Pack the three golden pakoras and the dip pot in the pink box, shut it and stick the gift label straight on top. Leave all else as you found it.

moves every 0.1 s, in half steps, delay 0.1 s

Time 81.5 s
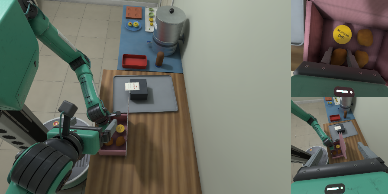C557 R477624306519566573598483489110e421648213 L477757354529596501502500400043e423711439

L498508502
L498502502498500500516
L498502502500500500500
hold
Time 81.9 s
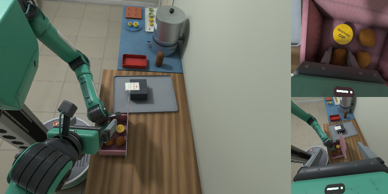C557 R477624306519566573598483489110e421648213 L477758355529596500502499400054e422711440

hold
hold
hold
hold
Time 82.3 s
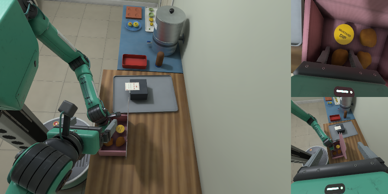C557 R477624306519566573598483489110e421648213 L477758355529596500502500400059e422711440

hold
hold
L498484500
L498464500
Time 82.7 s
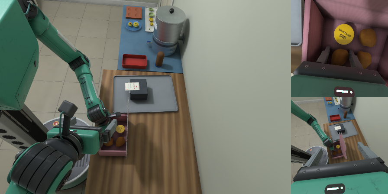C557 R477624306519566573598483489110e421648213 L477758355529596500502500400059e422711440

L498442502
L496430502
L496424502e523490495
L498420502e527488493
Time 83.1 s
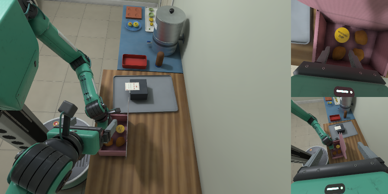C557 R477624306519566573598483489110e421648213 L476745354529596500502500400059e424710439

L498418502e528488489
L498422500
L498436500
L498456502
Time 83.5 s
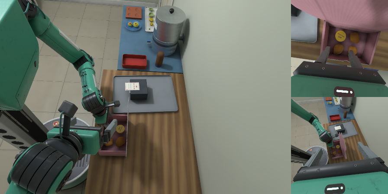C557 R477624306519566573598483489110e421648213 L476728354530596500502500400059e430708437

L498478504
L500492502
hold
hold
